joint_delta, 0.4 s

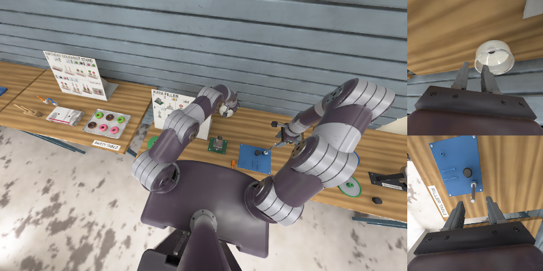R joints 23 37 21 100 1 22 66, 415 -336 972, 0 0 -100, 100 2 0, 50. L joints -22 72 14 48 7 24 -12, 628 -50 908, 33 -18 -93, 47 88 -1, 30. Torso joints 833. Base. Camera 6 12 1688, 43 10 -90, 23 -97 0

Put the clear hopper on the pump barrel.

R500501500499500501500500 L502552489456519489472500 B500500500
